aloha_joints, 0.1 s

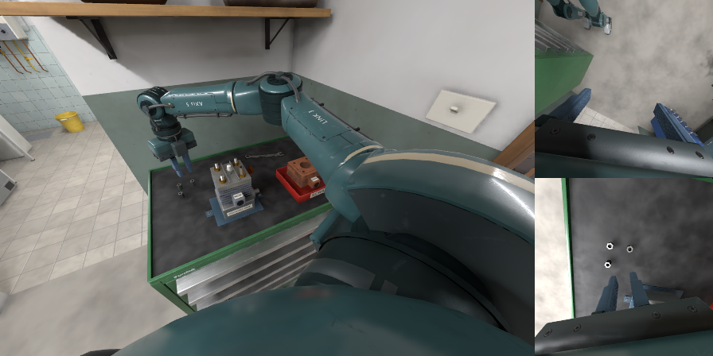R joints 98 27 -103 65 -80 85 34, 583 -191 104, -1 0 -100, 5 -100 0, 22. L joints 1 116 14 107 119 -96 21, 351 416 275, 0 0 -100, 0 100 0, 110. Torso joints 489. Base. Head -46 42. Camera 88 -60 464, 52 -53 -67, -72 -70 0
[0.017, 2.022, 0.243, 1.860, 2.078, -1.669, 0.367, 1.00, 1.707, 0.474, -1.799, 1.139, -1.390, 1.481, 0.593, 0.20, 0.489, 0.000, 0.000, 0.000, -0.800, 0.730]

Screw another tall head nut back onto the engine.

[0.018, 2.021, 0.242, 1.860, 2.078, -1.670, 0.367, 1.00, 1.610, 0.337, -1.786, 0.893, -1.414, 1.437, 0.169, 0.20, 0.489, 0.000, 0.000, 0.000, -0.798, 0.730]
